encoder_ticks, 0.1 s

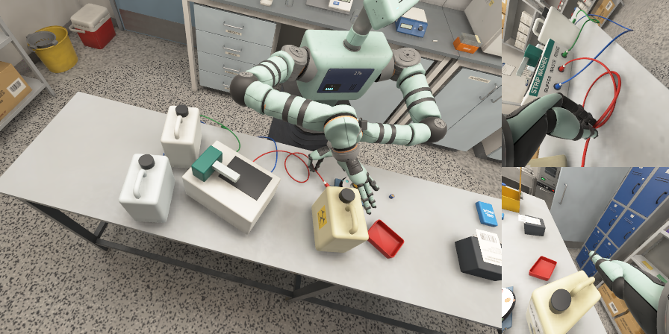R joints 97 68 -65 95 114 -77 63, 565 -155 257, -7 24 -97, 96 27 0, 25, tips 47 87 62, 22 121 81, 4 129 86. L joints 88 21 -77 104 79 -68 32, 383 -142 42, 24 8 -97, -4 100 7, 0, tips 13 -31 106, 21 -45 106, 7 -43 108. Torso joints 251. Base. Camera 848 -544 853, -51 16 -85, 13 99 11
3146,2821,1313,3128,3346,1175,2763,25,47,87,62,22,121,81,4,129,86,3051,2287,1175,3226,2952,1273,2414,0,13,-31,106,21,-45,106,7,-43,108,251,0,0,2048

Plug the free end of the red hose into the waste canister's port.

3146,2821,1313,3128,3346,1175,2763,26,46,87,62,22,122,80,4,128,85,3051,2288,1175,3227,2951,1274,2414,0,13,-43,103,20,-39,104,5,-36,104,251,0,0,2048
